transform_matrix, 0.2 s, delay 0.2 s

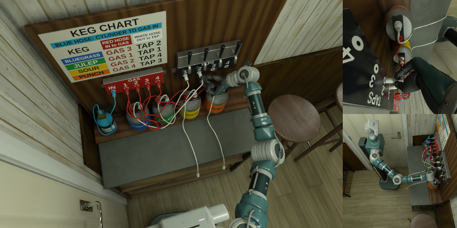R 725 -176 1120, 51 84 -16, -31 1 -95, 2, tips 14 33 124, 24 49 125, 7 51 126, -10 41 66, -21 39 59. Base. Camera 129 40 2057, 42 -5 -91, -11 -99 0
matrix: 0.800 -0.308 0.515 0.725 -0.538 0.010 0.843 -0.176 -0.265 -0.951 -0.158 1.120; gripper: 0.002; thumb: 0.014 0.033 0.124; index: 0.024 0.049 0.125; middle: 0.007 0.051 0.126; ring: -0.010 0.041 0.066; little: -0.021 0.039 0.059
base: 0.000 0.000 0.000

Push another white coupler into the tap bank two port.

matrix: 0.799 -0.308 0.517 0.740 -0.540 0.011 0.841 -0.174 -0.264 -0.951 -0.158 1.122; gripper: 0.000; thumb: 0.015 0.045 0.123; index: 0.023 0.048 0.124; middle: 0.006 0.048 0.123; ring: -0.010 0.041 0.062; little: -0.021 0.039 0.057
base: 0.000 0.000 -0.001
